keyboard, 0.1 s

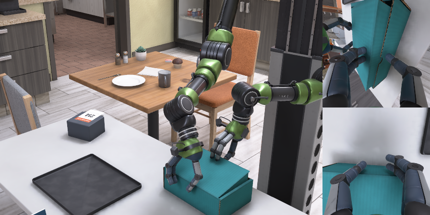R 57 741 1088, -22 95 -22, -78 -3 62, 44, tips 0 -31 146, 12 29 146, -12 30 147. L 193 724 1209, -53 69 -48, 47 72 52, 43, tips 0 30 146, 12 -30 147, -12 -31 147. Base. Camera 825, 0 40 92, 100 1 0

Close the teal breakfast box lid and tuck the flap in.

R> a7 r10 w9 q2 j2 x17 L> d1 f7 w1 x1
